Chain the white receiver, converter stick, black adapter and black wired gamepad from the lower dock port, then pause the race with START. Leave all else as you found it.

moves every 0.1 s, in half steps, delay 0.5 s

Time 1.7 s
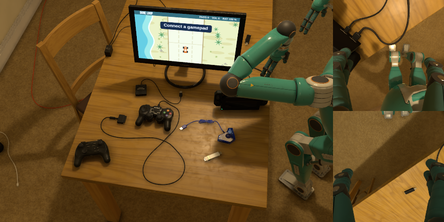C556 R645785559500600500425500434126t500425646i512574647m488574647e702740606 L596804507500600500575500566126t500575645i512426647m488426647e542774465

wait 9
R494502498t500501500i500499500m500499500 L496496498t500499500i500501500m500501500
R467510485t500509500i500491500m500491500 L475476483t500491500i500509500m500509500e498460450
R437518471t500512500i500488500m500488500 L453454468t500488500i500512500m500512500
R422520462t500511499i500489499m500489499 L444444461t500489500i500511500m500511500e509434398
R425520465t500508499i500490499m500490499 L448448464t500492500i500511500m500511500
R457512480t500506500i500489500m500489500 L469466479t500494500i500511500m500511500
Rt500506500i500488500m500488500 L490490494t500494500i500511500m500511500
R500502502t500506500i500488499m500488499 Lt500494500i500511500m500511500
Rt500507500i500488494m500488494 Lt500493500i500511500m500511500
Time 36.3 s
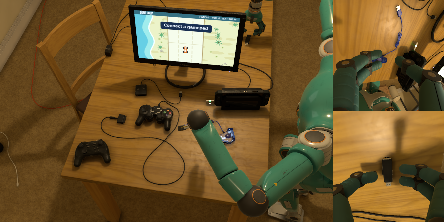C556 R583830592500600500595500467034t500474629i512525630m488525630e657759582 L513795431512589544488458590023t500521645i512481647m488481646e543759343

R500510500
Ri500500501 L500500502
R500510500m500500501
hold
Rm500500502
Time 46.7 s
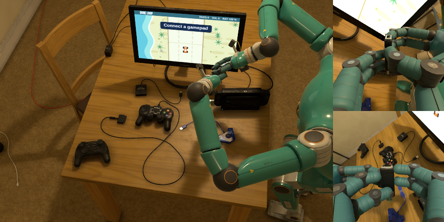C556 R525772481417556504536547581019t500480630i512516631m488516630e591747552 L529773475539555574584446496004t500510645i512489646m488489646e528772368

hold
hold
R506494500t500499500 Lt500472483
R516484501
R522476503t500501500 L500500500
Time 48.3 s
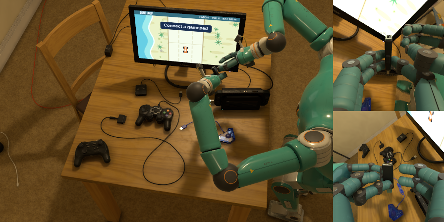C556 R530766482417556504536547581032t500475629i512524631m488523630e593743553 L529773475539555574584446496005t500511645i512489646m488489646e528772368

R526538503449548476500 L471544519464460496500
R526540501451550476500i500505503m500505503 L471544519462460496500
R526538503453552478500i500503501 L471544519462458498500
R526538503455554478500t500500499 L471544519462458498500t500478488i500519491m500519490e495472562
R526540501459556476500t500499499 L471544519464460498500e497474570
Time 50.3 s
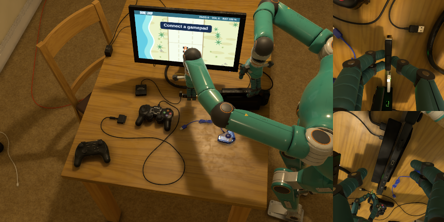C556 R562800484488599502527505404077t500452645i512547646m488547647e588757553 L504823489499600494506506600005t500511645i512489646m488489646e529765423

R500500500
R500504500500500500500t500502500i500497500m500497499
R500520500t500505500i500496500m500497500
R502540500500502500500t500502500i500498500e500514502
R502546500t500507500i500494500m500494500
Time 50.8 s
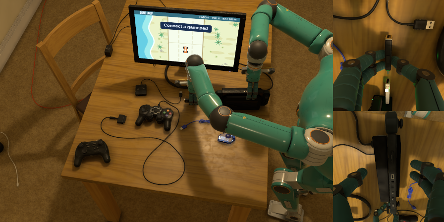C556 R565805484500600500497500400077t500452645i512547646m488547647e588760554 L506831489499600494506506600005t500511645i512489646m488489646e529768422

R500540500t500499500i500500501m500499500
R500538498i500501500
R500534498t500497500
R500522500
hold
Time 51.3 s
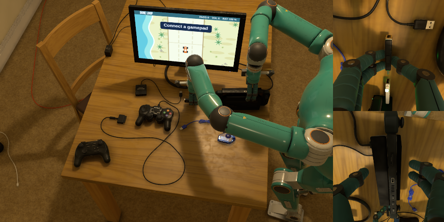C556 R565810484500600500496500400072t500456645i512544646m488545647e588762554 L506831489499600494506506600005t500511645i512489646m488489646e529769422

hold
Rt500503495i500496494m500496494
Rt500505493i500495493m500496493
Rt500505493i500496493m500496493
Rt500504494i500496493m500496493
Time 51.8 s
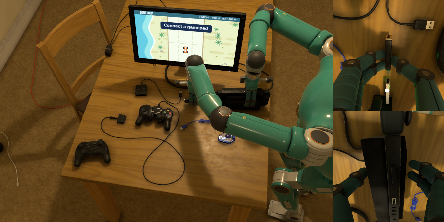C556 R565819484500600500496500400071t500455645i512544647m488543647e588767555 L506831489499600494506506600005t500511645i512489646m488489646e529769422

Rt500503495i500496493m500496493
Ri500495493m500496493
Rt500502498i500495495m500496495
Rt500498504i500495498m500495498
Rt500497505i500501500m500499499
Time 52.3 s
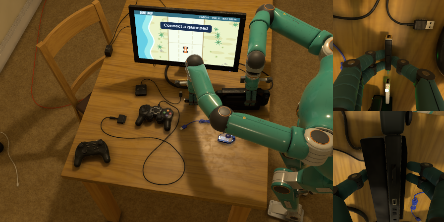C556 R565819484500600500496500400060t500461638i512538639m488538639e588767555 L506831489499600494506506600005t500511645i512489646m488489646e529769422

Rt500505500i500497499m500497499
Rt500513496i500493498m500493498
Rt500517494i500490497m500490497
Rt500514495
R500502500t500515492i500488496m500488496
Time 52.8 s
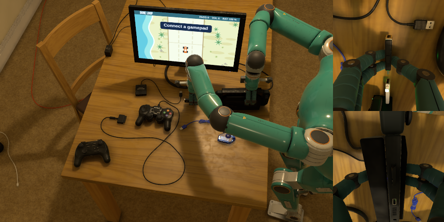C556 R565819484500600500496500400052t500463635i512532631m488532631e588767555 L506831489499600494506506600005t500511645i512489646m488489646e529769422

R500504500
Rt500514493
hold
hold
hold
L512502499502500500500
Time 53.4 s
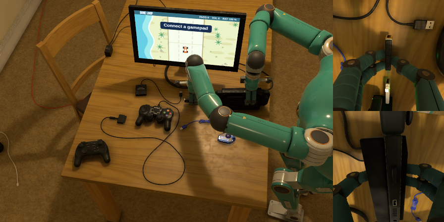C556 R565820484500600500496500400048t500465635i512531631m488531631e588768555 L506831489499600494506506600005t500511645i512489646m488489646e529769422

L524504497504498500500
L524502497504498500500
L518502499
hold
L502500500
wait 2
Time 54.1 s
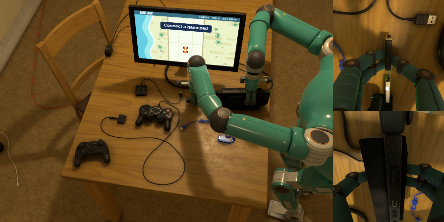C556 R565820483500600499496499400048t500465634i512530630m488530630e588768555 L508831489499600495506505600005t500511645i512489646m488489646e528769420

L504500502
L506500502
L506500500
L506500500
L506500500
L506500500
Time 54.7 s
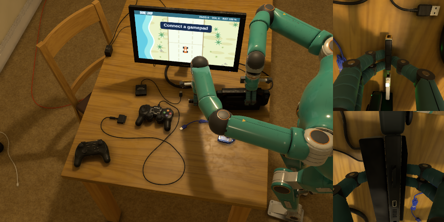C556 R565820483500600499496499400048t500465634i512530630m488530630e588768555 L511831489499600496505504600005t500511645i512489646m488489646e527769419

Rt500514495m500489496
hold
hold
L500504500498502500500
L500506500498502498500
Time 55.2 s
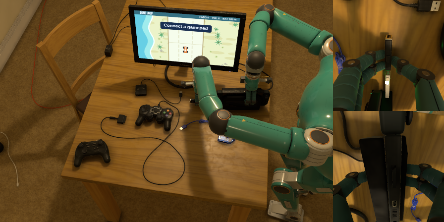C556 R565820483500600499496499400048t500465634i512530630m488530630e588768555 L512831489499600496505504600005t500511645i512489646m488489646e527768419

L502504500
L504502500
Lt500479489i500519491m500519491
L504502500t500476487i500521490m500521489
Lt500473484i500524488m500523487
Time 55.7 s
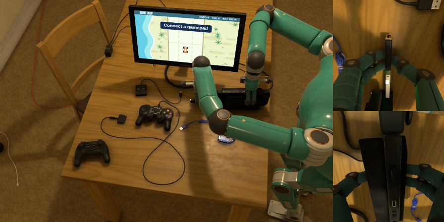C556 R565820483500600499496499400048t500465634i512530630m488530630e588768555 L513831489499600495506505600005t500511645i512489646m488490646e527768419

Lt500472483i500525487m500524487
hold
L502504502500502504500
L500504502500502506500
L502504500
L504502500
L504502500t500475486i500522489m500522489
Rt500514496i500489496 Lt500472483i500525487m500524487
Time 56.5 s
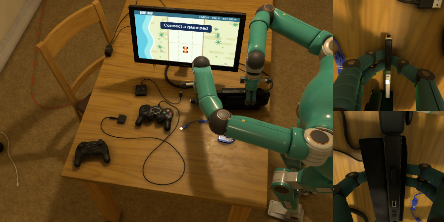C556 R565820483500600499496499400048t500464634i512530630m488530630e588768555 L513832489500600495506505600004t500511645i512489646m488490646e528769419

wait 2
L502504500500500502500
L500506500502500504500
L502504500
L504504498
hold
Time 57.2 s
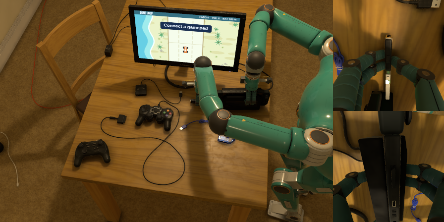C556 R565820483500600500496500400048t500464634i512530629m488530629e588768555 L513832489497600495506505600004t500511645i512489646m488490646e528769419

hold
L502502500500500502500
L502500500500502504500
L502496500500502504500
hold
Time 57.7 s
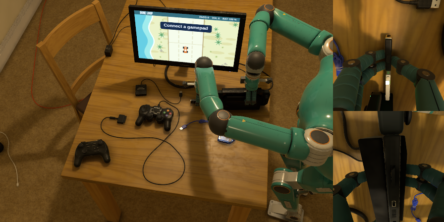C556 R565820483500600500496500400048t500464634i512529629m488530629e588768555 L513832489496600496506504600004t500511645i512489646m488490646e527768418

L502498502500500498500
L502500502498500494500
L504502500498500492500
L504504500500500490500
L506508500501502488500
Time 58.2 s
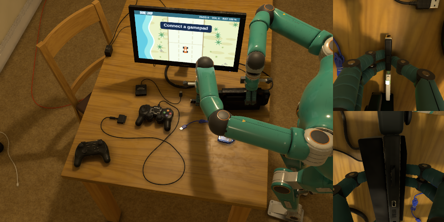C556 R565820483500600500496500400048t500464634i512529629m488530629e588768555 L513832489494600496506504600004t500511645i512489646m488490646e527768418

L508510500499502486500
hold
L508506500500500496500
hold
hold
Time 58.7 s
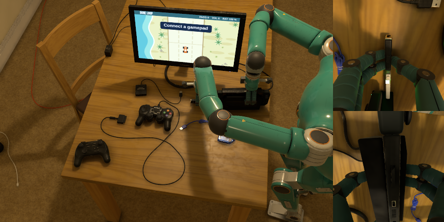C556 R565820483500600500496500400048t500464634i512529629m488529629e588768555 L513832489499600496506504600004t500511645i512489646m488490646e527769419

L498504502500500504500
L488504501500500510500
L480504501499500514500e502486500
L474502501501500514500e500488500
L482504499500500510500
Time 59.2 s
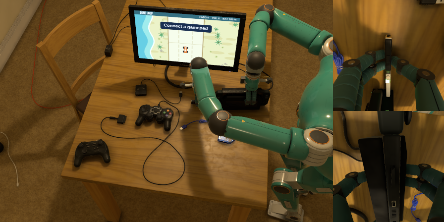C556 R565820483500600500496500400048t500464634i512529629m488529629e588768555 L513833489505600496507503600004t500511645i512489646m488490646e527770419

L492504500
hold
hold
L500504500
L502502500500500504500
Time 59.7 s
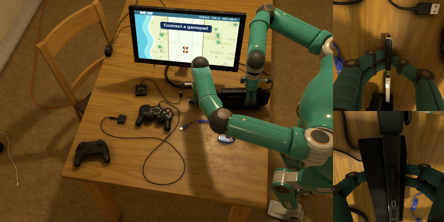C556 R565820483500600500496500400048t500464634i512529629m488529629e588768555 L510832489498600496507504600004t500511645i512489646m488490646e528768420

L504500500
L506500500500500504500
L504500500
hold
Lt500477488i500522489m500520490
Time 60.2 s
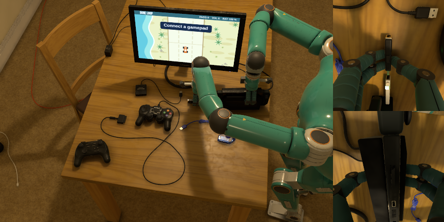C556 R565820483500600500496500400048t500464634i512529629m488529629e588768555 L510832489495600496506505600004t500511645i512489646m488490646e528768420

Rt500514496m500489495 Lt500481491i500519491m500517492
hold
L502500500500500494500
L504500500498498490500
L504500500
L504500500500500498500
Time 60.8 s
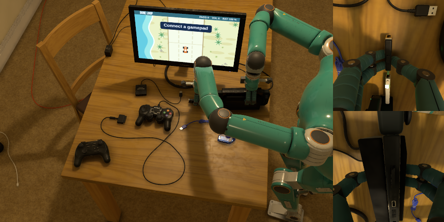C556 R565820483500600500496500400048t500464634i512529629m488529629e588768555 L511832489493600496506505600004t500511645i512489646m488490646e528767419

L506500498
L506500498
hold
Lt500480490
hold
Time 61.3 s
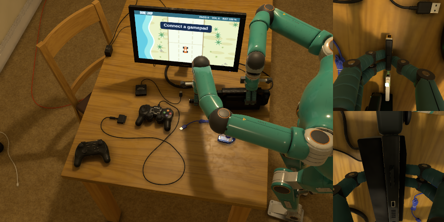C556 R565820484500600500496500400048t500464635i512529629m488529629e588768555 L511832489498600495506505600005t500512645i512489646m488490646e528768420

hold
L500498500502498502500
hold
L500496500
L502498500500500496500
L502500500500500492500
L502502500501500488500
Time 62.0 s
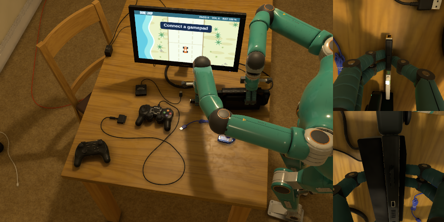C556 R565820484500600500496500400048t500464635i512529629m488529629e588768555 L512832489498600495506505600005t500512645i512489646m488490646e528768419

L504504500499500486500
L506504500499500488500t500478489m500518492
L506504500500500492500t500475486i500522489m500520490
Lt500473484i500524487m500522488
Lt500472483i500525487m500524488
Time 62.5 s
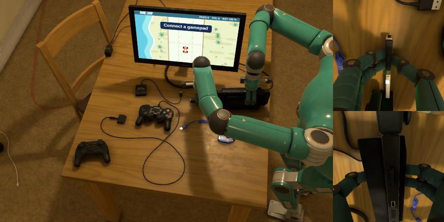C556 R565820484500600500496500400048t500464635i512529629m488529629e588768555 L513831489500600496505504600005t500512645i512489646m488490646e527768419

hold
L504500500
L506500500498500496500
L508502500498500494500
R498500502 L512502501
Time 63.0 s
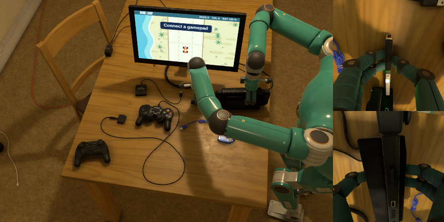C556 R565820484500600500496500400048t500464635i512529629m488529629e588768555 L513832489508600496505503600005t500511645i512489646m488490646e528770420

L514500501
R496500500 L516500501
L516500503
R494500502 L518502503
L520502503
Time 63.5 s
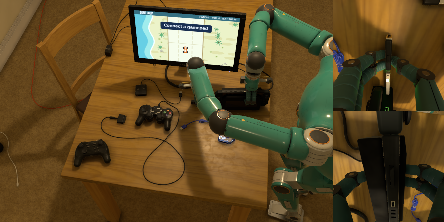C556 R565820484500600500496500400048t500464635i512529629m488529629e588768555 L513832489511599496505504600004t500511645i512489646m488490646e528770420

R492500502 L518502501
L518502501
hold
L518502503t500471482i500524488m500523488
hold
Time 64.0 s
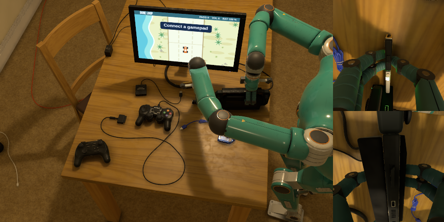C556 R565820484500600500496500400048t500464635i512529629m488529629e588768555 L515832489510599496504504600004t500511645i512489646m488490646e528770420

hold
R494500502 L512502503
R496500502 L506502502
R498500502 L500502502
L496502502
L494502502
R500500500 L492502500t500476486i500520490m500519491
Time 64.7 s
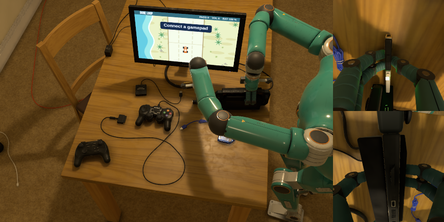C556 R565820483500600500496500400048t500464634i512529629m488529629e588768555 L515832488510599496504504600004t500511645i512489646m488490646e527770419

L496502500t500478488i500518492m500518492
L498500498t500475485i500521490m500520490
L498500498t500472483i500523488m500522489
Lt500471482i500524487m500523488
hold
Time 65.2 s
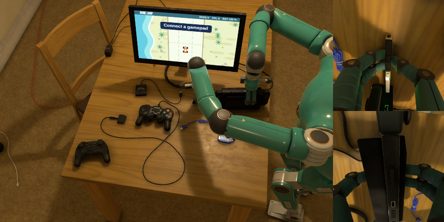C556 R565820484500600500496500400048t500464634i512529629m488529629e588768555 L515832489511599496505504600004t500511645i512489646m488490646e528770420

hold
hold
hold
R500498502
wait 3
Rt500508498i500494498m500495498 Lt500484493i500513495m500512495
Rt500501500i500499500m500499500 Lt500499500i500501500m500501500
Rt500499501i500501500m500501500 Lt500501500i500499500m500499500
Rt500497504i500502502m500502503 Lt500502500i500498500m500498500
Rt500496505i500503504m500503504 Lt500503499i500497499m500497499
Rt500493508i500509513m500509513 Lt500506500i500494500m500494500
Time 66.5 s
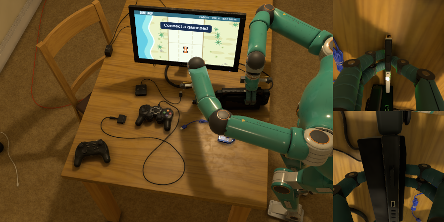C556 R565820484500600500496500400048t500464635i512529629m488529629e588768555 L515832489511599496505504600005t500511645i512489646m488490646e528770420

Rt500495506i500510514m500509513 Lt500506500i500495500
Ri500504509m500504509 Lt500504500
Rt500500501i500503504m500503504 Lm500498500
hold
Rt500501499
